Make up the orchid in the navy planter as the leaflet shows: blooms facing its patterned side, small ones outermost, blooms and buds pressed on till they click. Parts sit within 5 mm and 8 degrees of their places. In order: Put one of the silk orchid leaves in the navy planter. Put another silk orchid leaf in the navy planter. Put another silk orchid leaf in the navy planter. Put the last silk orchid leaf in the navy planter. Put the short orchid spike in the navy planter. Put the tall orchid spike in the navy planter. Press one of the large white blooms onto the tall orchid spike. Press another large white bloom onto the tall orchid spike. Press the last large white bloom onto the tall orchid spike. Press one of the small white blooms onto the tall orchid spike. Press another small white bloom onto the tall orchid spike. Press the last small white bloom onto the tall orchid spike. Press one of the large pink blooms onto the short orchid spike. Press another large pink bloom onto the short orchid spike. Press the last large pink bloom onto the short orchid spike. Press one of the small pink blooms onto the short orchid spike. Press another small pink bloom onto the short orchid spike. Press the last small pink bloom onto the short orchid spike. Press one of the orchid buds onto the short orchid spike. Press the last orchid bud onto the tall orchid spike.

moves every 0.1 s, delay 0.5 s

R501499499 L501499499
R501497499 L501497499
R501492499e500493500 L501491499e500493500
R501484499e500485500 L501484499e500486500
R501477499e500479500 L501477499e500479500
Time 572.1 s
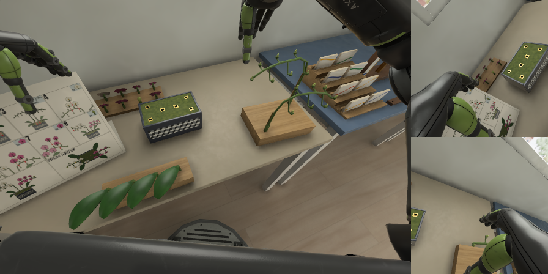C555 R524552355500600499507501600096t515488623i521606624m504606625r487607622l472604602e587535303 L417555320501600500493500400096t515512623i521394624m504394625r487393622l472396602e367541247 E504555

R501473499e499476500 L501473499e500473499
R501472498e499475500 L501471499e501472499
R501477498e500478500 L501476498e500479500
R501479499e500479500 L501478498e500481500
R501480499e500480500 L501480499e500482500
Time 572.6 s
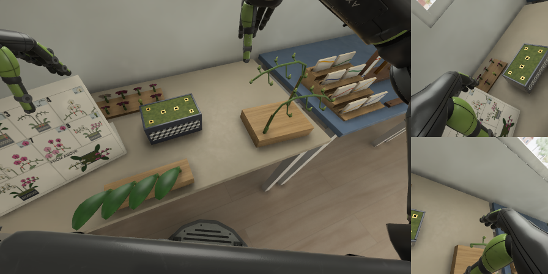C555 R524552355500600499507501600096t515488623i521606624m504606625r487607622l472604602e586536303 L417555320501600500493500400096t515512623i521394624m504394625r487393622l472396602e367541247 E504555

R501480499e500481500 L501481499e500481500
R501479499e500480500 L501479499e500481500
R501480499e500481500 L502479499e500482501
R502481498e500483500 L502481499e500483501
R501482498e500484501 L501482499e500483500
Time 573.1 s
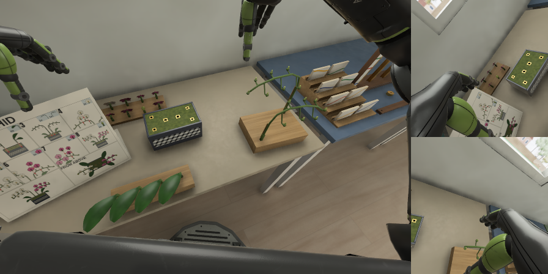C555 R524551355500600499507501600096t515488623i521606624m504606625r487607622l472604602e586535302 L417553320501600500493500400096t515512623i521394624m504394625r487393622l472396602e367540246 E504555

R501483499e501483501 L501483498e499486501
R501488499e501486500 L501487498e499491502
hold
R501499498
hold
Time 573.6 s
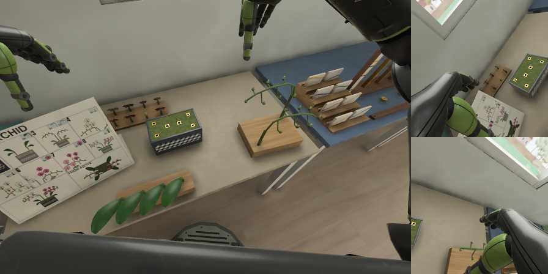C555 R524550355500600499507501600096t515488623i521606624m504606625r487607622l472604602e586535302 L417553320501600500493500400096t515512623i521394624m504394625r487393622l472396602e367539246 E504555

hold
L501498499
B500501501
B502507510
B504517525
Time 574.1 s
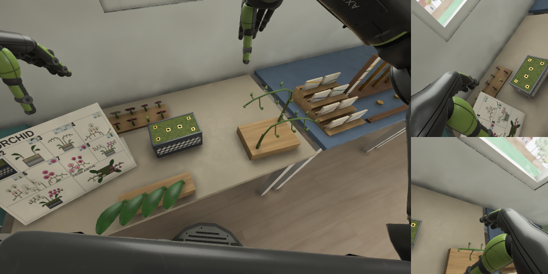C555 R524552355500600499507501600096t515488623i521606624m504606625r487607622l472604602e587535302 L417555319501600500493500400096t515512623i521394624m504394625r487393622l472396602e367541247 E504555

B507528541
B508537554
B509544564
B510548569
B510548570
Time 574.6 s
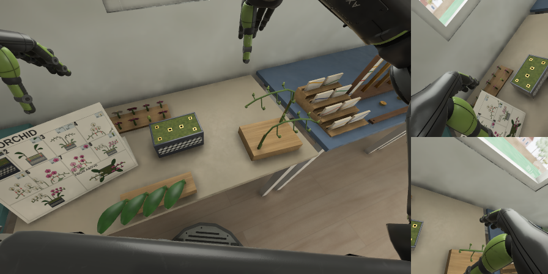C554 R523552355500600499507501600096t515488623i521606624m504606625r487607622l472604602e586535302 L417554320501600500493500400096t515512623i521394624m504394625r487393622l472396602e366541248 E504555

B509544566
B508539558
B507531546
B505521531
B502509514
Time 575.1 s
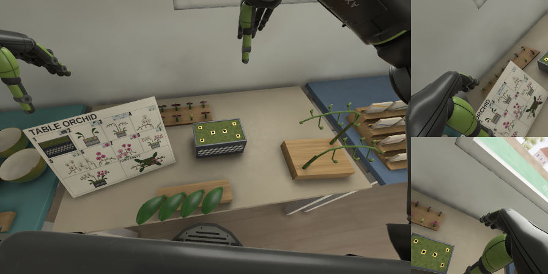C555 R524552355500600499507501600096t515488623i521606624m504606625r487607622l472604602e591535298 L417555319501600500493500400096t515512623i521394624m504394625r487393622l472396602e370541249 E504555

hold
hold
hold
hold
hold
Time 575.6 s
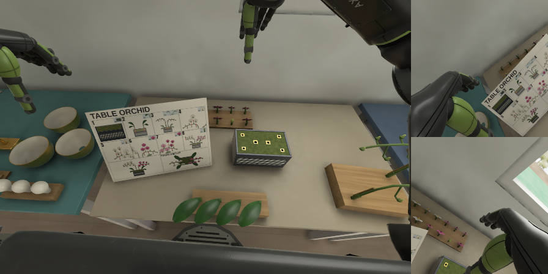C555 R525552355501600499507501600096t515488623i521606624m504606625r487607622l472604602e590535301 L418555319502600500493500400096t515512623i521394624m504394625r487393622l472396602e370540247 E504555

hold
hold
hold
R503499498 L503498498
L501499499 E494499
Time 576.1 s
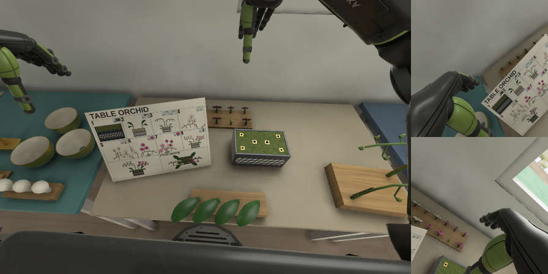C555 R523552355500600499507501600096t515488623i521606624m504606625r487607622l472604602e586535302 L417555320501600500493500400096t515512623i521394624m504394625r487393622l472396602e366541247 E504555

E485499
E482498
hold
hold
hold
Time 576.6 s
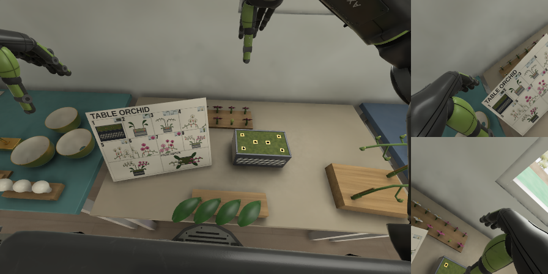C555 R524552355500600499507501600096t515488623i521606624m504606625r487607622l472604602e586535302 L417555319501600500493500400096t515512623i521394624m504394625r487393622l472396602e367540246 E504555

hold
hold
hold
hold
hold
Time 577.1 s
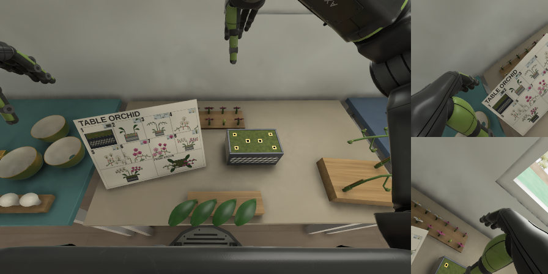C554 R515552356500600499500501600096t515488623i521606624m504606625r487607622l472604602e582535308 L411555314501600500500500400096t515512623i521394624m504394625r487393622l472396602e366541238 E500554

R501499499i498500500m500487500r500495501
Ri496500500m500461491r500472499l501485506
Ri495500500m501443468r501440477l505454502
Rm502453453r502441452l507437478
Ri498500500m502476459r504465447l506452454
Rr502491467l504480458
Rr500500488l501498479
Rr500501497l500501493
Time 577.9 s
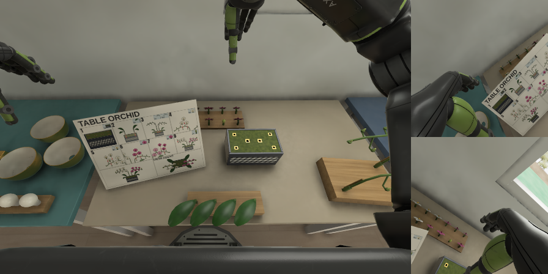C554 R515552356500600499500501600089t515488623i518605624m504580622r487589622l472596606e581535308 L411555314501600500500500400096t515512623i521394624m504394625r487393622l472396602e366541238 E500554

R499501500t500509501i500491501r500500498l501501496
R493505502t500512501i500489501r500500499
R486513505498499502500t500513501i500487501
R480522508494498505500t500512500i500487500
R477530511491497509500t500513500i500486500
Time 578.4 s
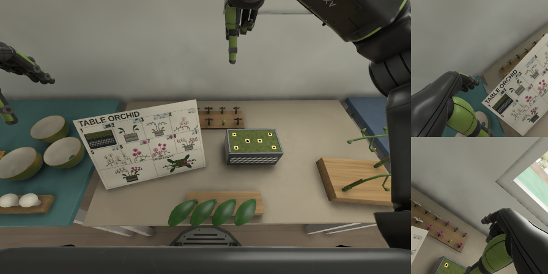C554 R515552356500600499500501600072t515488623i516605624m506543575r490540567l478538563e581535308 L411555314501600500500500400096t515512623i521394624m504394625r487393622l472396602e366541238 E500554

R478532512489496511500t500513500i500488500
R481533511487496512500t500512500i500487500
R483533510486496512500t500511500i500489500
R484534510486496512500t500509500i500495500
R483535510487496512500t500501500i500498500
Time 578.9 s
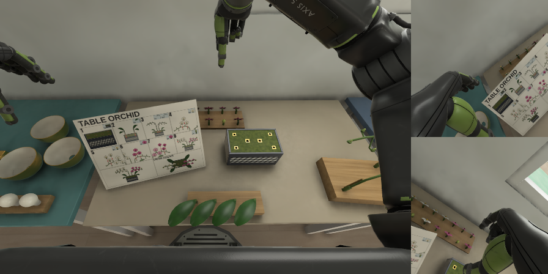C554 R508560359496600493498507600046t515504624i516588625m506543575r490540566l479539560e577538310 L411555314501600500500500400096t515512623i521394624m504394625r487393622l472396602e366541238 E500554

R484537509487496511500t501513497i501484496m500500498r500500498l500500499
R484539508488497510500t500502500i500497500m500500499r500501500l500499500
R486537505491498508500t501518496i502484496m500500498r500500498l500500499
R490528499496499504500t499496501i499507502m500500501r500500501l500500501
R494517496
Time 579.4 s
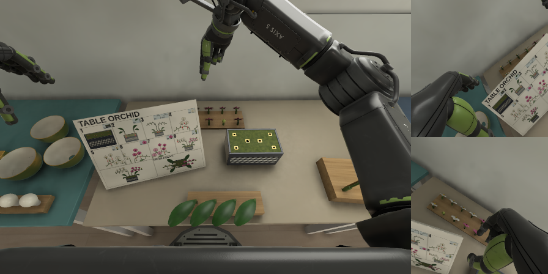C554 R497576364478593470488528595023t515520624i516572625m506543575r490540566l479539560e570550312 L411555314501600500500500400096t515512623i521394624m504394625r487393622l472396602e366541237 E500554

R498507496i498510502
Rt500496501
hold
hold
hold
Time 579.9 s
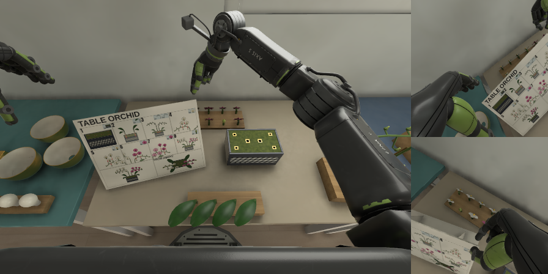C554 R488596366467581452478543588008t515530623i516563624m506543573r490540565l479539559e562561312 L411555314501600500500500400096t515512623i521394624m504394625r487393622l472396602e366541237 E500554

hold
R502497498
hold
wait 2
R499505498
R496512496499499500500
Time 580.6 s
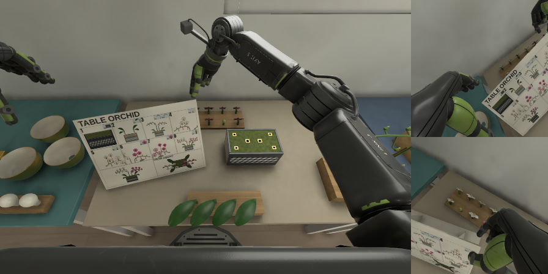C554 R488597366467582453478542588019t515523624i515570625m506543574r490540566l479539560e562562312 L411555314501600500500500400096t515512623i521394624m504394625r487393622l472396602e366541237 E500554

R494517494
R494516492
R496514491
R497511492
R499506495e498508498
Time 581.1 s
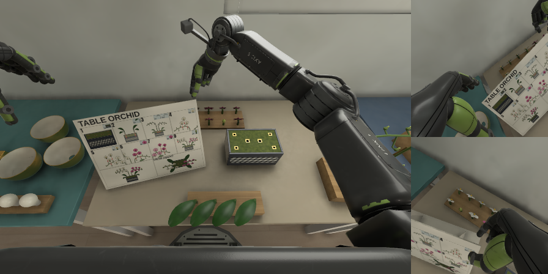C554 R488598366467582453478542588019t515523624i515570625m506543574r490540566l479539560e562563312 L411555314501600500500500400096t515512623i521394624m504394625r487393622l472396602e366541237 E500554

hold
hold
Rt500507500i500496500
hold
Ri500496500
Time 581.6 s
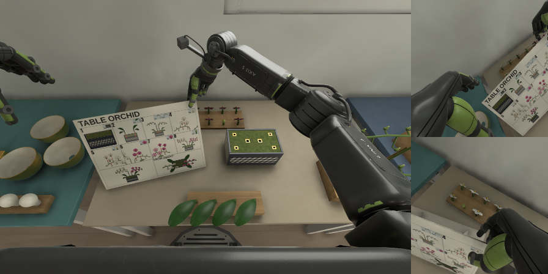C554 R485606363467581452477543587019t515523624i515570625m506543574r490540566l479539560e562567311 L411555314501600500500500400096t515512623i521394624m504394625r487393622l472396602e366541237 E500554

Rt500505500i500495500
Rt500504500
Rt500505500i500495500
Rt500505500i500495500
R501499499t500505500i501495500
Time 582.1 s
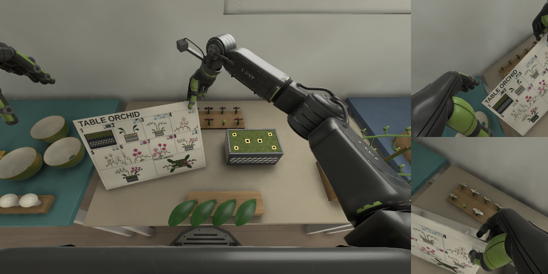C554 R485607362467581452477543587013t515528625i515567625m506543574r490540566l479539560e562569311 L411555314501600500500500400096t515512623i521394624m504394625r487393622l472396602e366541237 E500554

Rt500505500i501495500
Rt500505500i501495500
Rt500505500i500495500
Rt500504500i500496500
Rt500504498i500496498l500500499
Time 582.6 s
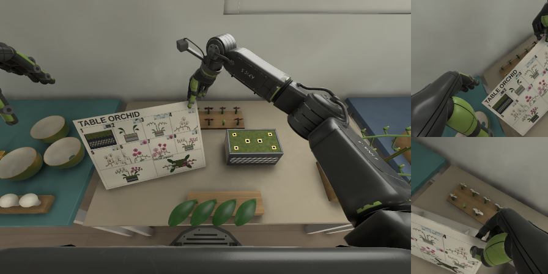C554 R485607362467581452478543587003t515534625i515561625m506543574r490540566l479539560e562569311 L411555314501600500500500400096t515512623i521394624m504394625r487393622l472396602e366541237 E500554

Rt501509496i502492496m500500497r500500497l500500497
Rt501512495i502489495l501500497
R501495498t501511496m500500497r500500497
R502492495m500500497r500500497l501501497
R504493489501502501500m500500497
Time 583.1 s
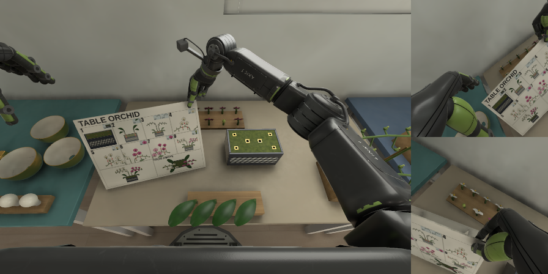C554 R485607362467581452478543587000t515540625i516555626m506543574r490540566l479539560e562569311 L411555314501600500500500400096t515512623i521394624m504394625r487393622l472396602e366541237 E500554

R506495483501505501500m500500497r500500497
R507498479500506500500m500500497r500500497l500500498
R506499479499506500500
R504503486m500500497r500501497l500500498
R502505493500501500500t500507497i501492497
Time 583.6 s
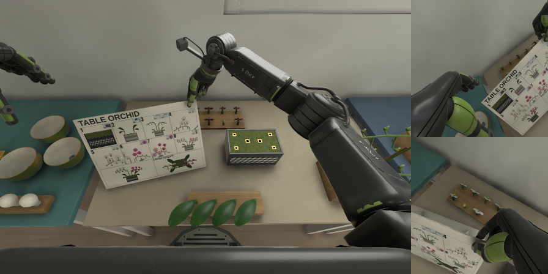C554 R485606361467581452478543587000t515542624i516555625m506543571r490540562l479539556e562569311 L411555314501600500500500400096t515512623i521394624m504394625r487393622l472396602e366541237 E500554

R501504497t500502499i500497499m500500501r500500501l501500500
Rt500499500i500501500l500500501
R501499499t500497500i499503500
Rt500495500i499505500
Rt500488500i499511500m500500502r500500502l500500502
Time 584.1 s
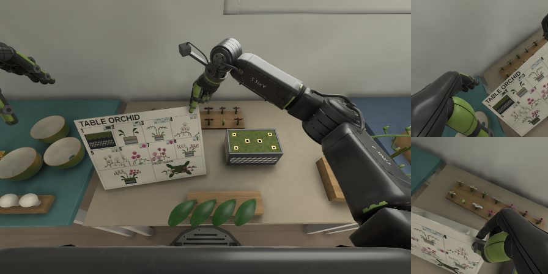C554 R487605353463581455485542589000t515542624i516555625m507544566r490540558l479540553e571572309 L411555314501600500500500400096t515512623i521394624m504394625r487393622l472396602e366541238 E500554

Ri499508500r500500504
R501499499m500500502
Rm500500502r500500504l500500502
Rm500500502
Rm500500502
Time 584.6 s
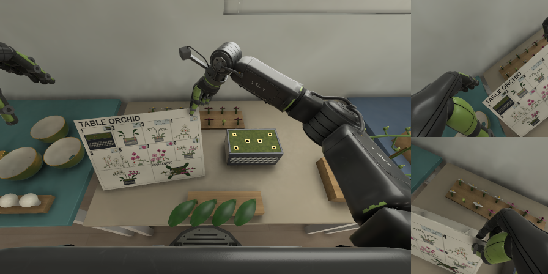C554 R487607353463581455485542589000t515539624i516558625m507544567r490540559l478540553e571572309 L411555314501600500500500400096t515512623i521394624m504394625r487393622l472396602e366541238 E500554

Ri500499500m500500502r500500502l500500502
Rm499500502
Rm499500502
Rm500500502l501499502
R502498500
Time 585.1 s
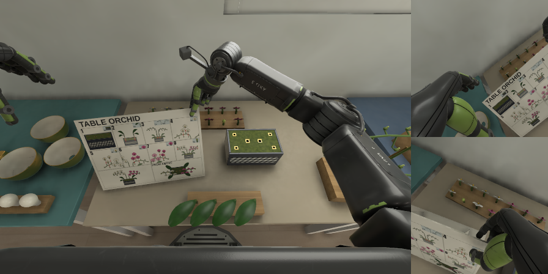C554 R487607353463581455485542589012t515528624i515566625m507544571r490540565l478540557e571572309 L411555314501600500500500400096t515512623i521394624m504394625r487393622l472396602e366541238 E500554

R504492503
R508484506500501500500
R513476504
R519471499501502499500
R527475483503508495500
R533484466504516491500
R535495456505523488500
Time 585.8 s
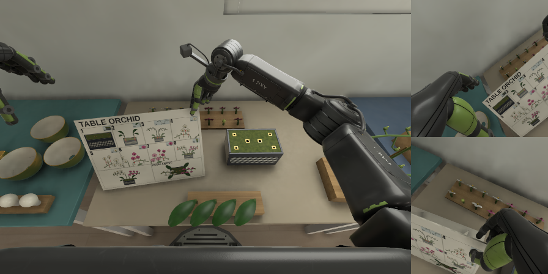C554 R488605354463581455486542589011t515528624i515565625m507543574r490540566l479539560e571572309 L411555314501600500500500400096t515512623i521394624m504394625r487393622l472396602e366541238 E500554

R534504454505527485500e521498492
R532512455503528483500e510493497
R530517457501529482500e503481502
R530521459500529482500e497472505
R530524461498529482500e491473507
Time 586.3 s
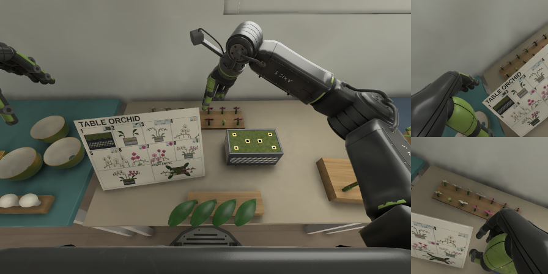C554 R501594346464587466505539592011t515528624i515565625m507543574r490540566l479539560e582565307 L411555314501600500500500400096t515512623i521394624m504394625r487393622l472396602e366541237 E500554

R530527462495529482500e485478508
R529530464494529482500e484485508
R528533466492529483500e482488508
R527536468490529484500e483491507
R526539470489529485500e485496506
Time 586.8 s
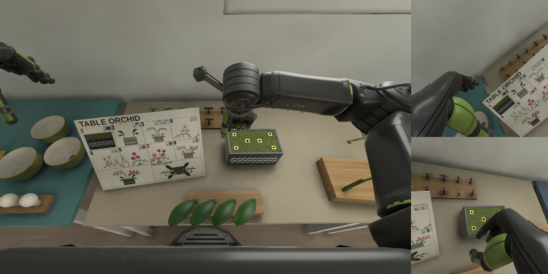C554 R518603324480597485560524576011t515528624i515565625m507543574r490540566l479539560e588558306 L411555314501600500500500400096t515512623i521394624m504394625r487393622l472396602e366541238 E500554

R524540473488528487500e486499505
R522543475490523490500e491508503
R519541478493516494500e497519500
R513533483496509497500
R508523489
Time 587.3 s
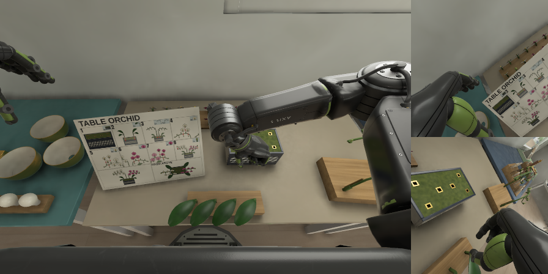C554 R533620306501597477595507532011t515528624i515565625m507543574r490540566l479539560e581550310 L411555314501600500500500400096t515512623i521394624m504394625r487393622l472396602e366541238 E500554

R504511494
R501503497
hold
hold
hold
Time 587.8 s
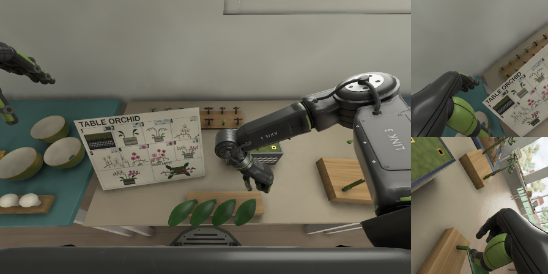C554 R543640295504593463600495500011t515528624i515565625m507543574r490540566l479539560e578556310 L411555314501600500500500400096t515512623i521394624m504394625r487393622l472396602e366541238 E500554

hold
R502505495500499501500
R503512491500499502500
R503516489500499502500
R502516490
R501515492
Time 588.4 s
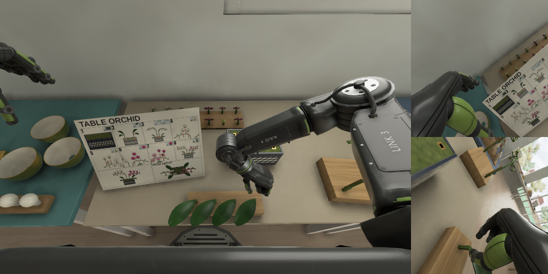C554 R543642294504593463600496501011t515528624i515565625m507543574r490540566l479539560e578558310 L411555314501600500500500400096t515512623i521394624m504394625r487393622l472396602e366541238 E500554

R501513494
R501507496
R501502498
hold
R501499499t500504500i500496500
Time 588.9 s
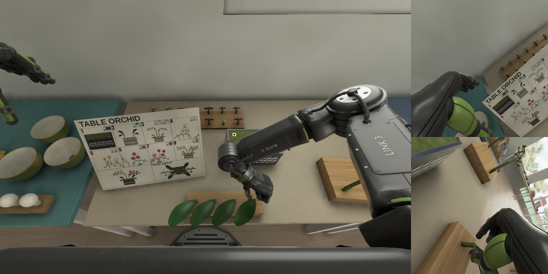C554 R544649290503593463600498502011t516528624i515565625m507543574r490540566l479539560e578562309 L411555314501600500500500400096t515512623i521394624m504394625r487393622l472396602e366541238 E500554

hold
Ri500495500
Rt500503500i501495500
Rt500503500i501495500
Ri501495500
Rt500503500
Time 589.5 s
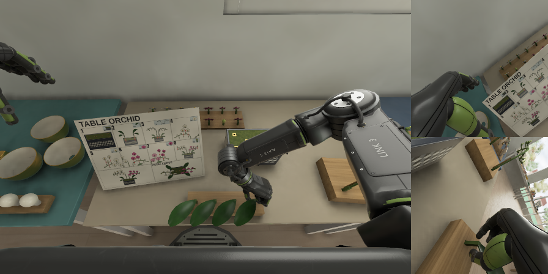C554 R544652289503593463600498502010t515529624i515565625m507543574r490540566l479539560e578565309 L411555314501600500500500400096t515512623i521394624m504394625r487393622l472396602e366541238 E500554

Rt500501500i500497499
Rt500506498i501493497m500500498r500500497l500500498
Rt500507498i501492497m500500497
Rt500508498i501492498m500500497l501500497
Rm500500497r500500497l501500497
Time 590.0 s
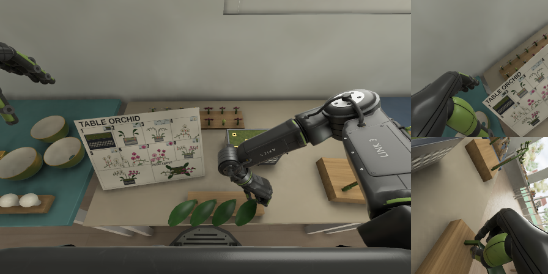C554 R544652289503593463600498502002t515533624i516558626m507543574r490540566l479539560e578565309 L411555314501600500500500400096t515512623i521394624m504394625r487393622l472396602e366541238 E500554

R500498499i501491497m500500497
R500494499m500500497r500500497l500500497
R500489499m500500497r499500497
R500481498t499507498m500500497l500500498
R500477498m500500497r500501497l500501498
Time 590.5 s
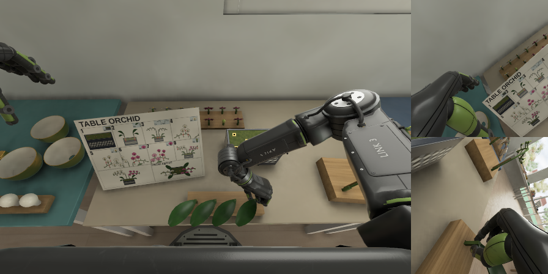C554 R544652289503593463600498502000t516536624i516556625m507544571r491540564l479539558e578565309 L411555314501600500500500400096t515512623i521394624m504394625r487393622l472396602e366541238 E500554

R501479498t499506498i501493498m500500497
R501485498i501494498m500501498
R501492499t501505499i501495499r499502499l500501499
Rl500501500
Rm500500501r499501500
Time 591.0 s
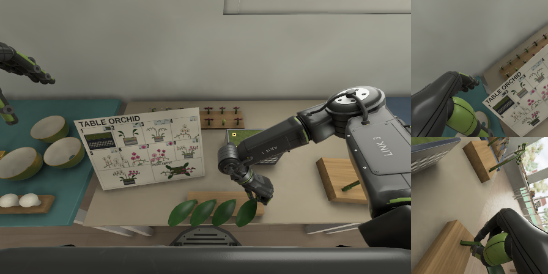C554 R544649288503593463600498502000t516536624i516555625m507544567r490540560l479539554e578563309 L411555314501600500500500400096t515512623i521394624m504394625r487393622l472396602e366541238 E500554

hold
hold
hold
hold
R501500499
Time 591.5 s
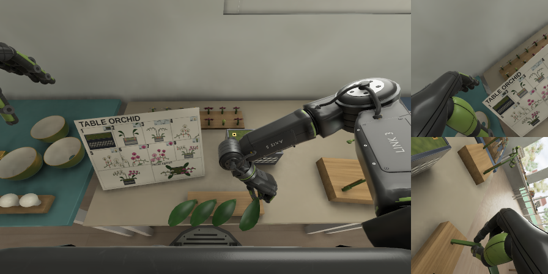C554 R544641288503593463600498502000t515536624i517554625m507545564r490542557l479541552e580559309 L411555314501600500500500400096t515512623i521394624m504394625r487393622l472396602e366541238 E500554

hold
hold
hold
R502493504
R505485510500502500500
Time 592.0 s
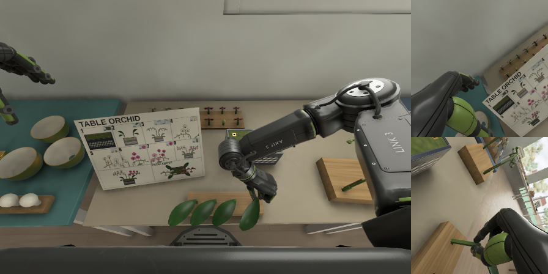C554 R544641288503593463600498502000t515536624i517554625m507545565r490542558l478541552e580559309 L411555314501600500500500400096t515512623i521394624m504394625r487393622l472396602e366541238 E500554

R509479518499512500500t502506498
R511477522498523501500
R512480522497529501500
R511485519496532501500
R510487518496533502500
R511488518496533502500
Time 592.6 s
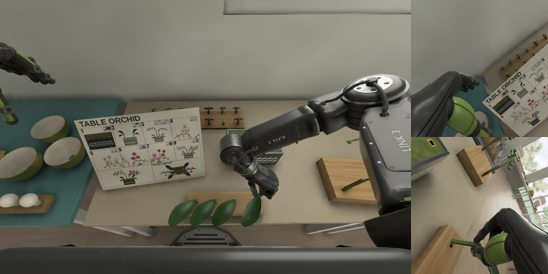C554 R545638291502593463600498499000t515536624i517554625m507545565r490542558l478541552e581556309 L411555314501600500500500400096t515512623i521394624m504394625r487393622l472396602e366541238 E500554

R511489518496533502500t501507498i501493497m500500499e521496487
R511490517497533503500t501509497i501492496r500501499l500501499
R511491518497533503500t501510497i501491496m500500498
R511492518498533504500t502512496i502490496
R511493518498533504500t502510497i502491497r500501499
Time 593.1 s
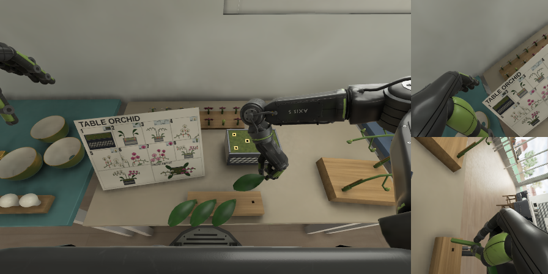C554 R549629303478590463584498446000t516536624i517554626m507545565r490542558l478541552e594552303 L411555314501600500500500400096t515512623i521394624m504394625r487393622l472396602e366541238 E500554

R511493517499533504500t501508498i501493498l500500499
R510493517499533504500t501504499i500496499
R510494517500533505500m500500501r500499501l501499500
R510495518500533505500l501499501e519500478
R509496518501533504500e518499477
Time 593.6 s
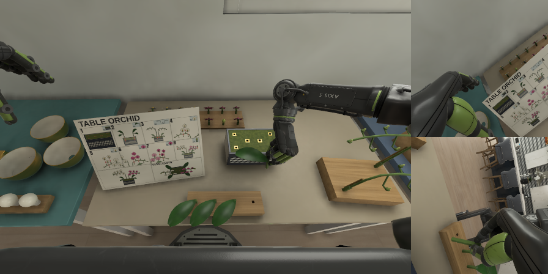C554 R553623313455587479537496407000t516537624i517554625m507545563r490543557l478542552e605551295 L411555314501600500500500400096t515512623i521394624m504394625r487393622l472396602e366541238 E500554

R508496518501533504500t501505498i501494498m500500501l500500501e518500475
R508497517502533504500t501506498i501493498e518502473
R508498517502533504500e517503472
R508497518503533504500t500508498i501492498e515499474
R507499518504533504500t500509497i501491497m500500499r500501499l500500499
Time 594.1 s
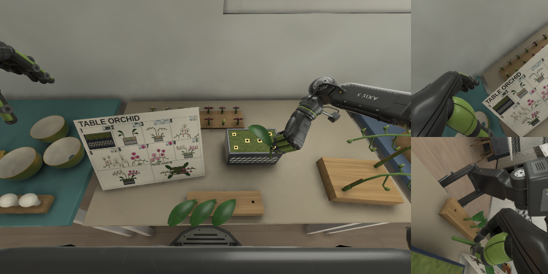C554 R558621325445583510476496403000t516536624i516555625m507545564r490542557l478541552e616553285 L411555314501600500500500400096t515512623i521394624m504394625r487393622l472396602e366541238 E500554

R506499518504533503500t501511497i502490496l500501499
R506500518504533503500t501512496i502488495m500500498
R506502520504532502500t501514495i502488495r500500499
R508507525504530501500
R509510528504526501500
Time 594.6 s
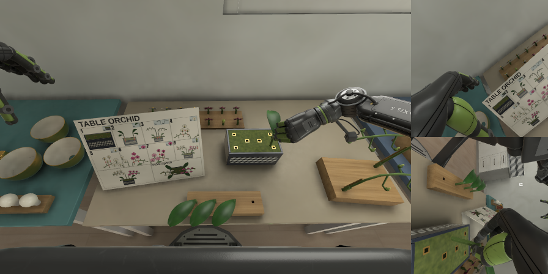C554 R562620336456578544425495434000t516536624i516554626m507545565r490542557l478541552e625553271 L411555314501600500500500400096t515512623i521394624m504394625r487393622l472396602e366541238 E500554

R507514522503515501500
R504515513501505500500
R502510506t502511497i502490496
Rt501506498i501494498
R500499499501500500500t501505499i501495499m500500501
